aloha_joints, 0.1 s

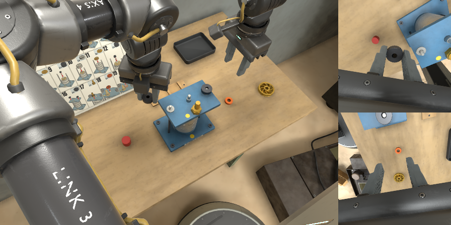R joints 114 19 -112 112 -69 16 91, 481 -139 236, 0 0 -100, 100 0 0, 44. L joints 109 12 -113 98 -68 16 132, 521 103 204, -1 0 -100, -68 -73 1, 29. Torso joints 787. Camera 200 243 739, 41 -27 -87, -50 -87 3
[1.899, 0.212, -1.980, 1.711, -1.192, 0.277, 2.308, 0.26, 1.992, 0.331, -1.962, 1.946, -1.198, 0.281, 1.587, 0.40, 0.787]

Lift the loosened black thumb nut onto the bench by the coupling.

[1.872, 0.234, -2.084, 1.636, -1.112, 0.262, 2.001, 0.17, 1.973, 0.220, -1.928, 1.882, -1.197, 0.294, 1.644, 0.40, 0.787]
